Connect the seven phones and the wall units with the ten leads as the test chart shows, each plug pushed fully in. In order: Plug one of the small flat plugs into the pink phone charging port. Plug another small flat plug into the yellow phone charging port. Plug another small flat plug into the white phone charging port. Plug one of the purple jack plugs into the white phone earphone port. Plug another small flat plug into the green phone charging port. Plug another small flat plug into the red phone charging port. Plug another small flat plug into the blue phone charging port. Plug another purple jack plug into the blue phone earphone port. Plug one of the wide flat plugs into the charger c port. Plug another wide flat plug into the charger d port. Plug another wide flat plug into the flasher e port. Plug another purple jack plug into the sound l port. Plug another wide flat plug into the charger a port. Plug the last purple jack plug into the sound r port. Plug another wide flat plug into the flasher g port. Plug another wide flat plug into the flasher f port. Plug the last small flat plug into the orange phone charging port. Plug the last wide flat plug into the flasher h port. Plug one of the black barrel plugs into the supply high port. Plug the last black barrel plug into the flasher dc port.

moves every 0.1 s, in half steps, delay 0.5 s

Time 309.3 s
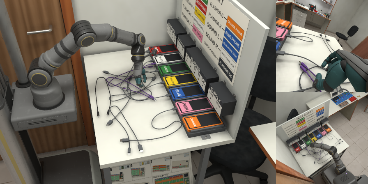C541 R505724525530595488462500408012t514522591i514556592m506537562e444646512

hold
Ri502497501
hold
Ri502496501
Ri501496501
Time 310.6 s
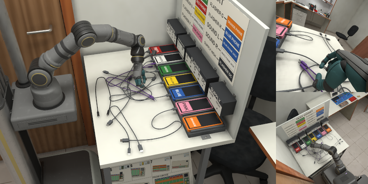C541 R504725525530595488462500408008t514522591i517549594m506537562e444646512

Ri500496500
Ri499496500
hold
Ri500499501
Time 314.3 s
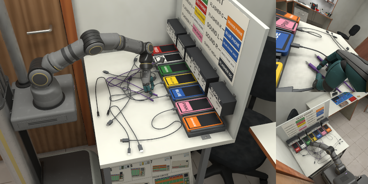C541 R515735524530595488462500408009t514522591i517549605m506537562e451658515

hold
hold
hold
R496494500500498500500t500501500i499516500
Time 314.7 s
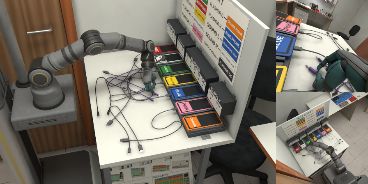C541 R516732524530595488462500407008t514522591i517549605m506537562e451657515

R487492501500496500500i496524491
R478498501500492500500i496516486
R470508502500490500500i497505488
R466514502500490500500i499495494
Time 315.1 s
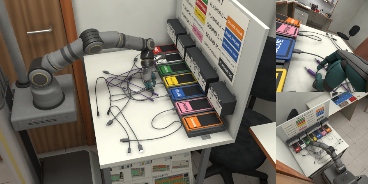C541 R516730524530595488462500407009t514522591i517549605m506537562e450656515

R467516503500490500500i500492498
R477512501500492500500i501492499
hold
Ri501495500
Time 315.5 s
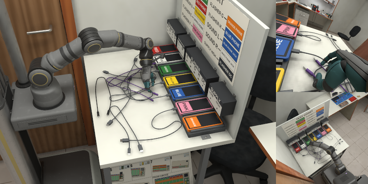C541 R514730525530595488464500407017t514523591i514567598m506537562e449654514

Rt500499499i500498499
Rt500498500i500498500
Rt500500499i500498500
Rt501504499i501495499m500500499
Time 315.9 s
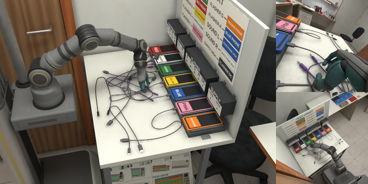C541 R509732525531594490470500405013t514523591i514559591m506537562e447650513

Rt500501500i500499500m499500501
R507500497501506502500t500500501i500501501
R527502493503520507500m500500501
R545506489507534512500
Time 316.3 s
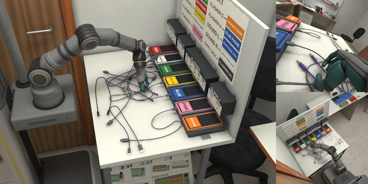C541 R509732525531594490471500404012t514522590i514556591m506537562e447650513

R556514484509542516500
R550520485508540514500
R536524489505530511500
R521522493502518506500
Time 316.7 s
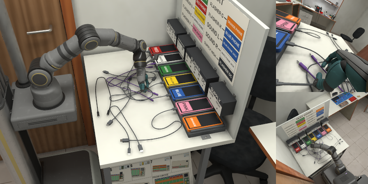C541 R509733525530595490469500405010t514523590i515555592m505536562e447650513

R510520498
R504514498
hold
hold
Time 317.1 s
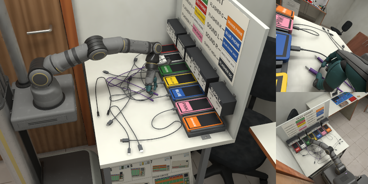C541 R518735523519597489447500415010t514523591i515555592m505537562e454665516

hold
hold
hold
Rt500501500i500499500
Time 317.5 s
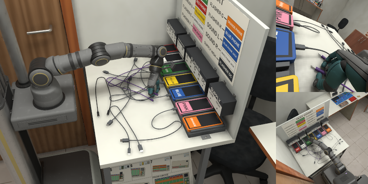C541 R519739522517598488443500418010t514523591i515555592m505537562e456674518

Rt500505500i500495500
hold
Ri501495500
Ri501494500
Ri501495500
Rt500501500i500494500
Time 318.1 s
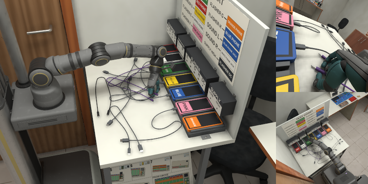C541 R519739522517598488443500418008t514525591i515554592m505537562e456674518

Rt501499499i500499499
Rt501502498i501497498m500500499
Rt501505497i501495496m500500497
Rt501507497
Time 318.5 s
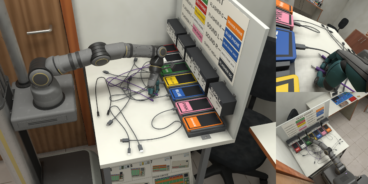C541 R519739522517598488443500418001t514528591i516547592m505537562e456674518

Rm500500497
Rt500507497i501494497m500500497
R499496498
R499490498m500500497
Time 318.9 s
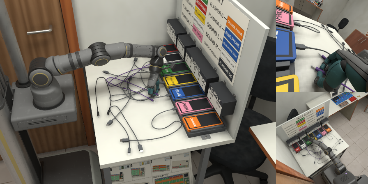C541 R519739522517598488443500418000t515528590i516545591m506537561e456674518

R499484498
R502480499
R502482499m500500498
hold
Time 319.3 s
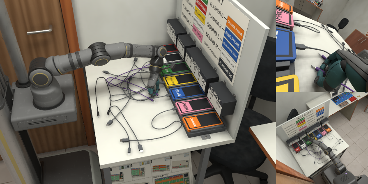C541 R519739522517598488443500418000t515529590i516545591m506537558e456674518

hold
R499498498t501507497m500501498
hold
hold
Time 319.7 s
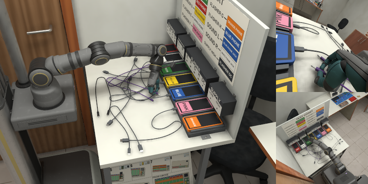C541 R519736522517598488443500418000t514529590i516545591m506537555e456673518

hold
hold
hold
R500482500
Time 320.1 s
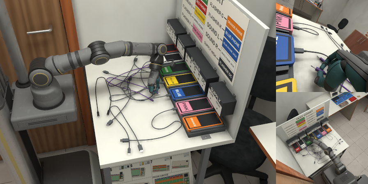C541 R519735522517598488443500418000t515529590i516545591m506538553e456672518

R499464498500502500500
R488448488500510500500
R474444474499518498500
R459458461497530499500
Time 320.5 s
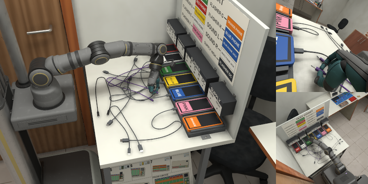C541 R519735522517598488443500418000t515529590i516545592m506538552e456672518

R448476450497538499500
R444494446497542499500
R442506442497544499500
R442518442497544499500
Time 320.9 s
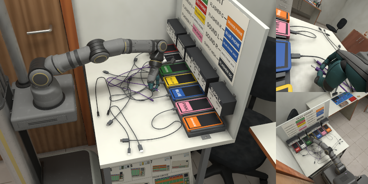C541 R518728521517598487439500421000t515529590i516545592m506538552e455667516

R443526444497542499500
R446534445497542499500
R447538449497540499500
R458536457498534501500
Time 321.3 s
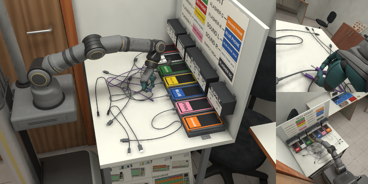C541 R508726512515597482422500437000t515529590i516545592m506538552e452658508

R467530469500526500500
R481532482
R492536491500508500500
R498528496
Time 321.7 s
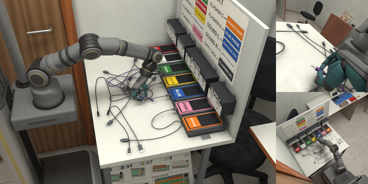C541 R500730503512597478410500456000t515529590i516545592m506538552e451655502

hold
R500504500
hold
hold
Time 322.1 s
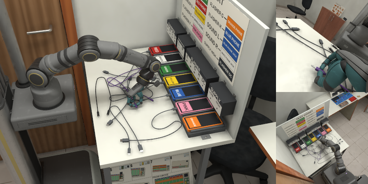C541 R494736498508597476405500469000t515529590i516545592m506538552e450654497

Rt500506497
Rt500502499i500498499
Rt500499500i500501500
hold
